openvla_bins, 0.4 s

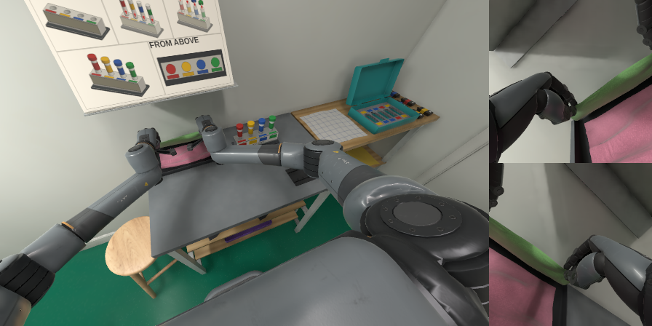R -189 -145 780, -18 17 97, -32 -94 10, 0, tips 17 40 122, 24 56 125, 6 56 124, -14 43 56. L -376 -86 731, -20 17 96, 32 94 -11, 0, tips 17 -43 122, 24 -57 125, 6 -51 122, -14 -43 57. Base. Head -22 51. Camera 1411, 0 -63 -78

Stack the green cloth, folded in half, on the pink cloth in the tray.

140 169 133 99 137 123 0 128 128 128 128 128 128 128 128 128 128 128 128 140 169 133 98 137 121 0 128 128 128 128 128 128 128 128 128 128 128 128 128 128 128 128 128
